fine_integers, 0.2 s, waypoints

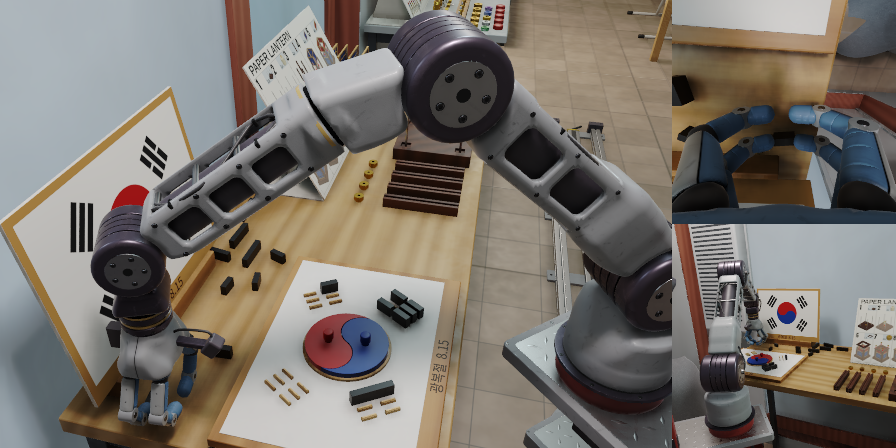R 931 -212 13, 0 0 -100, 63 78 0, 13, tips 18 -17 129, 18 13 128, -18 18 130, -18 -19 131. Base. Camera 1004 362 666, -41 -72 -57, -87 49 0
93099,-21230,1301,-10443,-29610,-48,1342,1842,-1662,12904,1842,1280,12818,-1842,1829,13039,-1842,-1919,13096,0,0,0

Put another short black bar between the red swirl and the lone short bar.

93114,-21235,1127,-10440,-29596,-52,3128,1842,-2562,13004,1842,2480,13018,-1842,2529,13039,-1842,-2519,12996,-17,-18,-1
